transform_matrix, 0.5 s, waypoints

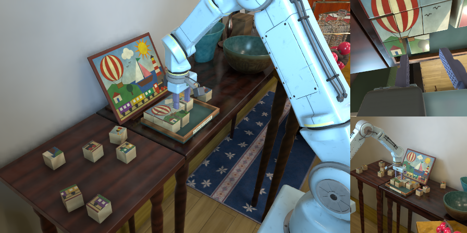R 556 -147 90, -1 0 -100, -2 -100 0, 48. Base. Camera 104 513 595, 47 -68 -57, -82 -58 1
matrix: 1.000 -0.021 -0.008 0.556 -0.021 -1.000 0.004 -0.147 -0.008 -0.004 -1.000 0.090; gripper: 0.048
base: 0.000 0.000 0.000

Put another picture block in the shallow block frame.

matrix: 0.853 0.522 -0.001 0.613 0.522 -0.853 0.005 -0.025 0.002 -0.005 -1.000 0.092
